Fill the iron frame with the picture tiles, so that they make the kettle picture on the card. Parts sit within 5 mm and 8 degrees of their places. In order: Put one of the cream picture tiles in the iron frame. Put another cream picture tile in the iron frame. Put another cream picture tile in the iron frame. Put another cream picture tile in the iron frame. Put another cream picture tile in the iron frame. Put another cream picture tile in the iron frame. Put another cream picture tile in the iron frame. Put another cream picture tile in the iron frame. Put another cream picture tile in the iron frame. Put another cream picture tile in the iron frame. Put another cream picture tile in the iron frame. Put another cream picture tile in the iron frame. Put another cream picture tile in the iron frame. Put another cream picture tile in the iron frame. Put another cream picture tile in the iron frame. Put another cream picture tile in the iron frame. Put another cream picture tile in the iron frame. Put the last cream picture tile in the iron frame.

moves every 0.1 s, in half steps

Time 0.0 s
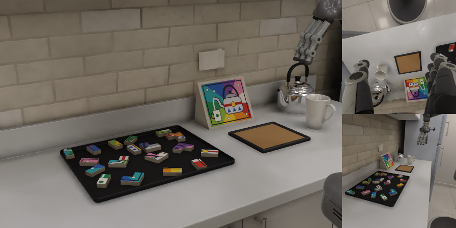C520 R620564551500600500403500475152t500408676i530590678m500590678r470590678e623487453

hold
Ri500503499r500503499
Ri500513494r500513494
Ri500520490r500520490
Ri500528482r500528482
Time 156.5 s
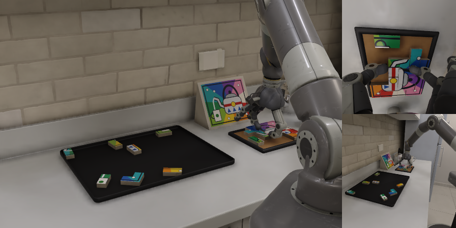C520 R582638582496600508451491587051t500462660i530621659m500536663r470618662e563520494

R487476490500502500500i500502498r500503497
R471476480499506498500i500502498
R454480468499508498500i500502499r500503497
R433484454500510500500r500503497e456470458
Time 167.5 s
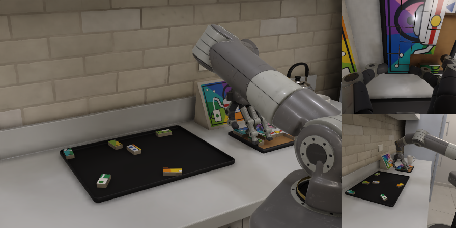C520 R563639587502600496548496412052t500461663i530610668m500536661r470610668e529550498

R500496500t500500499
R500488500
R496480498500496500500t500501498i500504498m500501501r500504497
R485474494500492500500i500509494r500509494
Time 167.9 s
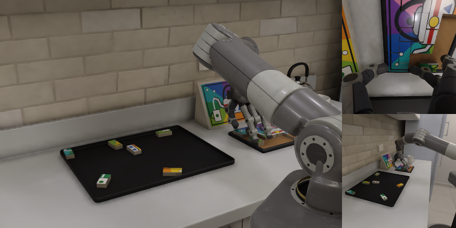C520 R562637587502600496549496413051t500461662i530611667m500536662r470610668e529548498

R467476488500484500500i500511492r500510493
R448480483500474500500i500509493r500509494
R424486476500464500500i500506495r500507495
R405492468500454500500i500503497
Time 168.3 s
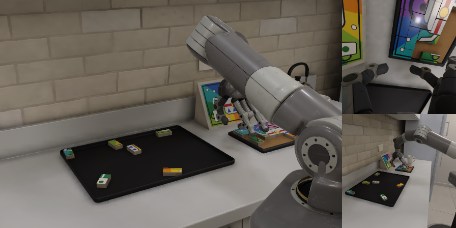C520 R551633583502600497565496424051t500462661i530623658m500537662r470622659e524543492

R392494464500446500500i500501499r500502498e453480451
R382496461500442500500i500503497r500502498
R379500461500440500500
R381500460500440500500r500503497
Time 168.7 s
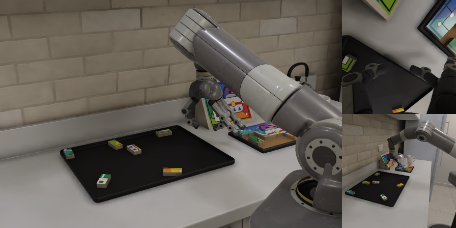C520 R526632575504600499591496459052t500462661i530622660m500537662r470622659e514538480

R381500460500440500500i500504496
R378500459500440500500
R378500459498442501500r500504496
R381502460498442501500i500504496
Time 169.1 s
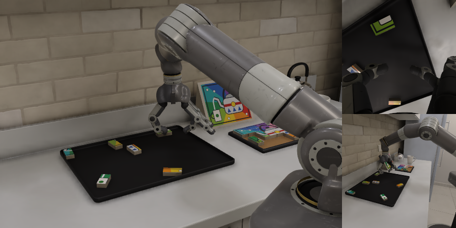C520 R499632566504600500600496504052t500462661i530622660m500537662r470622660e508536471

R386506463500444500500
R394510467500448500500
R412514470498456501500
R433514477500466503500
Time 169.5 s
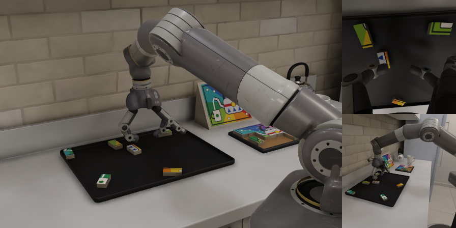C520 R476634558504600501590496543052t500462661i530622660m500537662r470622660e504538467

R452510485500476503500
R468508489498486501500
R482508494500492500500
R492506496501496502500
